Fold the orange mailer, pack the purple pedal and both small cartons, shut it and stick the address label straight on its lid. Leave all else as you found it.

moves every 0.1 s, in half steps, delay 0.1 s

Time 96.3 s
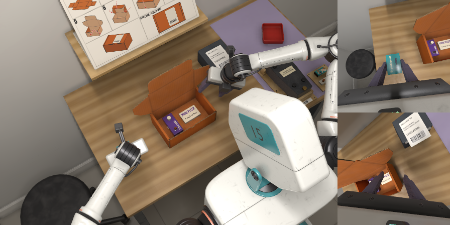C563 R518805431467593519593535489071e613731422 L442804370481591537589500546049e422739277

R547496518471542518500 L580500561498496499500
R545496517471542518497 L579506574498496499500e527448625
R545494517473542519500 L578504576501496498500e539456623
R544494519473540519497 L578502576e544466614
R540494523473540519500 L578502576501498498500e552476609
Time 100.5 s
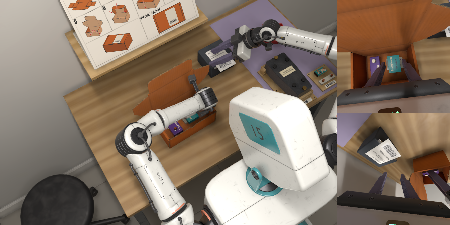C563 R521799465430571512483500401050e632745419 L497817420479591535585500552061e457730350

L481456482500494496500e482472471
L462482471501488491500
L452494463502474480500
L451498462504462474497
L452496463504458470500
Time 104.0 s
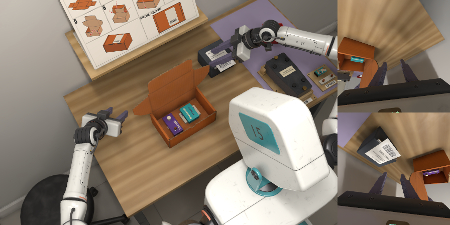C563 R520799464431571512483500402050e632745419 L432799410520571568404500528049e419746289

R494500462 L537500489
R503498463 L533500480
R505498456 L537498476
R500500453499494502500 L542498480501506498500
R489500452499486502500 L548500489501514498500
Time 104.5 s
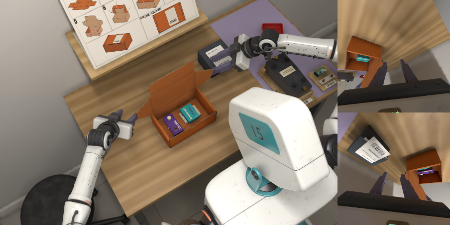C563 R519799454431571513482501402050e635743418 L442799406519571568404499528049e419745286

R476502458498476499500 L547502502501524498500
R463502464498466499500e464502518 L547502518498534499500
R452500472499458502500 L546500532498542499500
R439502469499450502500 L556502540501548498500
R436502472500448500500 L554504546501550498500
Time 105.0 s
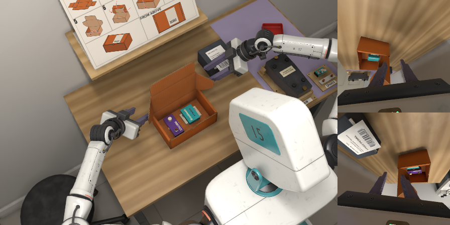C563 R513798444430571495507500400050e630744420 L454798408536571560414500551049e419746293

R437502470500450500500 L554502546500550500500e516512600
R438502468499454502500 L554502543500548500500e523506595
R445500470499460502460 L550500537502540501460
R466500483500476500460 L532500521502524501460
R487500495500492500460 L511498509501508498460
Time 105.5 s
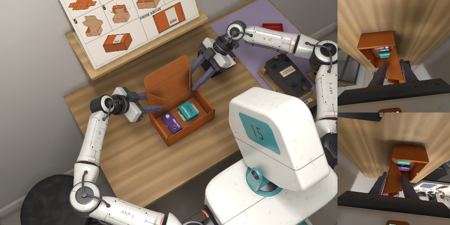C563 R497799436439571465550500413051e605749427 L468799418558571539444500583049e424749317

R498498499502500501460 L499498502501500498460
R500498500502502501490 L500500500500498500475
R502500501500502500494
R500500500500500500494
hold
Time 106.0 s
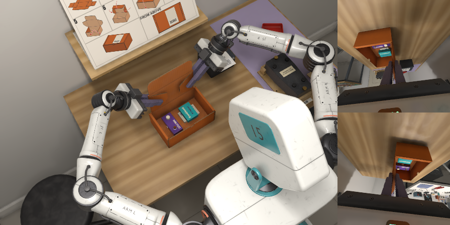C563 R495799436440571463553500415009e603750427 L470798419560571537448500585008e425749319

L497500501500498500500
R500500500500502500494
R500500500502502501500 L499500502502498501500
R505500496509502508500 L501502498510496506500
R507502492518500513500 L505502491519496511500
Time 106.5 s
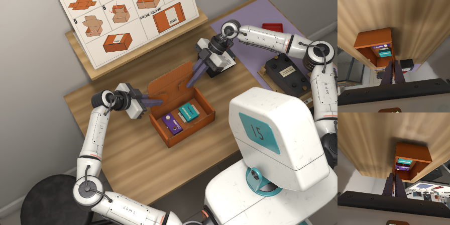C563 R495799435440571463553500415008e603750427 L470799419560571537448499586008e425750319

R510502487526500515500 L505504487526496515500
R511504485531502518500 L506504485530498520500
R512506484533502522500 L506506485532498521500
R511508485533500522500 L506508485533498519500
R511508485530500520500e550494485 L506508485531498518500
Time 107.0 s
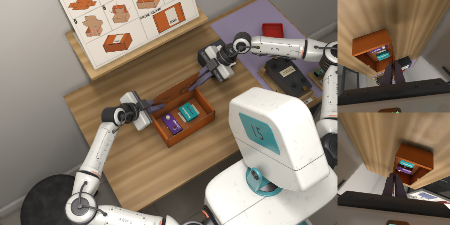C563 R497799432429568480551529419008e617750425 L472799416549568554451470582008e421749306

R510508487527500518500e540494487 L505508487526498515540
R505504491515500511500 L502504492516498509540
R502502497505500503500 L499502497506498501540
L499500502501498498540
L499500502499498497540
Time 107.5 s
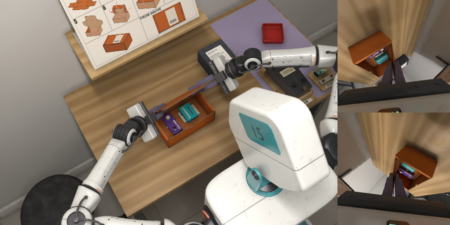C563 R499801429421561493546550427008e625749423 L473801413542561567455450574008e419750298

L500500500500498500533
L500500500
hold
hold
hold
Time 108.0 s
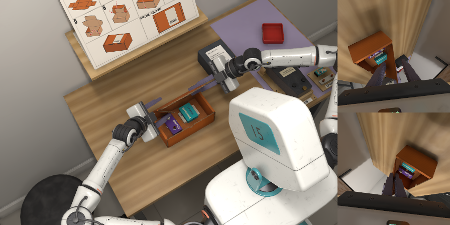C563 R499801429422562492546550427008e625749423 L473801413541561567454450573058e419750298

hold
L497500498
L488500493
L465500480
L447500469e496510451
L441500463
L443496467
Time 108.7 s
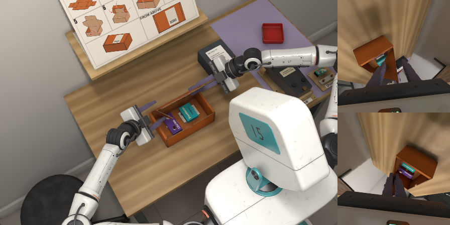C563 R499801429422562492546550427008e625749423 L467801409541561568454450573058e419751292

L456470484494498503500
L475440504486496508500
L494426515476492514500
L508426518468490519500e518418573
L527432518465488521500
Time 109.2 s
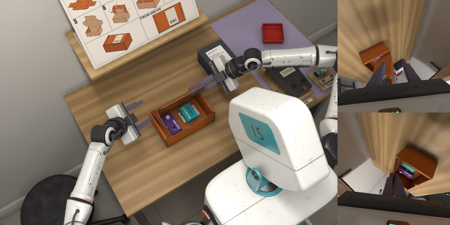C563 R499801429421561493546550427008e625749423 L457790406536570562455455577058e419746290

L544438516464488523500
L555448516464488523500
L561458519465488521500
L566470522465486521500
L571478525465488521500
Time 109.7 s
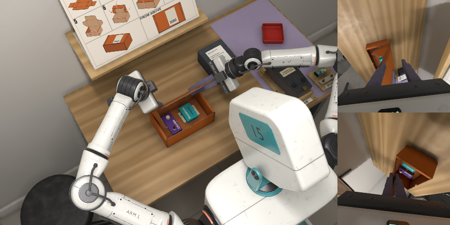C563 R499801429421561493546550427008e625749423 L469774411514592537453473584058e432723316

L572484528465488521500
L569492524466490519500
L554514499475494511500
L535536476487498502500e515500511
L516548472e483502490
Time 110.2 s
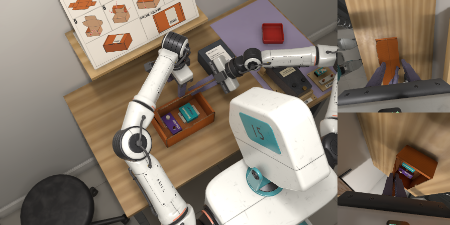C563 R499801429421561492546550427008e625749423 L487772416495600507447491585058e460715342

L512552479e478506490
L509558484e479512492
L507558488501500498500e481514496
L502552497
L498544503
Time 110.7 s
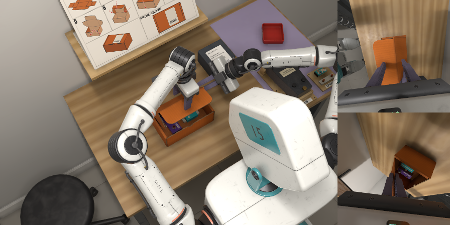C563 R499802429422562493547550427008e625749423 L491784410496600505447494585058e456716341

L495534509
L493528512
R500496500502502504500 L491524516505502503500
R502500497506502506500 L491524516509502505500
R506504494513502510500 L495526509512500507500
